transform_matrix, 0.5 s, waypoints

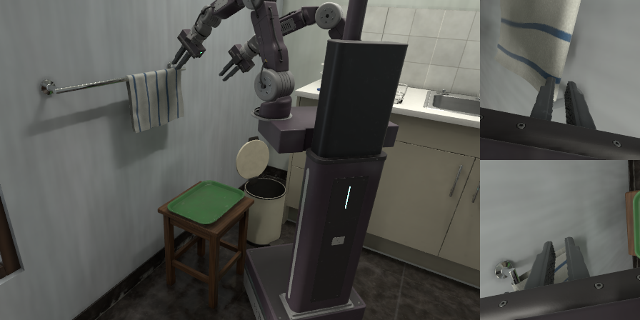R 453 278 1025, 50 50 -71, -50 -50 -71, 17. L 473 481 1070, 46 47 -75, 53 53 66, 17. Camera -995 601 1296, 87 -25 -41, -25 -97 5
right matrix: 0.711 -0.498 0.497 0.453 -0.703 -0.504 0.502 0.278 0.000 -0.706 -0.708 1.025; gripper: 0.017
left matrix: -0.710 0.532 0.461 0.473 0.704 0.534 0.467 0.481 0.003 0.656 -0.754 1.070; gripper: 0.017

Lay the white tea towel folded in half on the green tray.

right matrix: 0.711 -0.498 0.497 0.453 -0.703 -0.504 0.501 0.279 0.001 -0.706 -0.708 1.026
left matrix: -0.710 0.532 0.461 0.468 0.704 0.534 0.468 0.478 0.003 0.657 -0.754 1.077
